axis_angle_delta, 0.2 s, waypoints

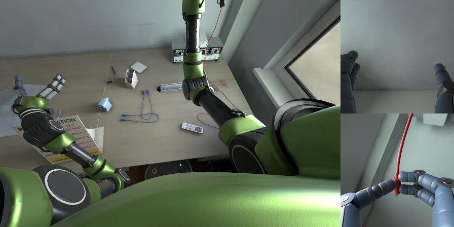R 725 -376 1381, 75 -58 -32, 41 78 -47, 4, tips 0 -11 128, 12 10 131, -12 10 131. L 539 433 1191, 99 -10 13, 9 99 11, 126, tips 0 75 146, 12 -74 147, -12 -74 147. Base. Head -12 62. Camera 97 -13 1534, 46 -10 -88, -21 -98 0

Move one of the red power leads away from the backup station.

right position: -0.9 1.2 2.5; gripper: 0.0; thumb: 0.0 0.8 -0.5; index: 0.0 -0.8 -0.4; middle: 0.0 -0.8 -0.4
left position: 0.0 -0.1 0.0; thumb: 0.0 0.0 -0.1; middle: 0.0 0.1 0.0
base: 0.0 0.0 0.0
head: -0.1 0.0
